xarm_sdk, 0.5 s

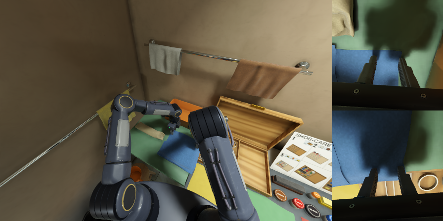R 473 -96 23, 0 1 -100, 97 -26 0, 35. L 537 93 23, 0 0 -100, 97 -26 0, 38. Base. Head 15 45. Camera 52 22 735, 68 18 -71, 26 -97 0
right.set_servo_cartesian([472.7, -96.2, 23.1, -179.8, -0.6, 75.1])
right.set_gripper_position(270)
left.set_servo_cartesian([536.9, 92.9, 22.8, -179.8, 0.3, 75.0])
left.set_gripper_position(294)
base.move(0.0, 0.0, 0.0)
head.move(14.9, 45.1)

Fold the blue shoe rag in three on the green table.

right.set_servo_cartesian([471.4, -95.5, 22.4, -179.8, -0.6, 75.1])
right.set_gripper_position(294)
left.set_servo_cartesian([535.5, 92.9, 22.2, -179.8, 0.3, 75.0])
base.move(-0.2, 0.0, 0.0)
head.move(15.1, 45.0)
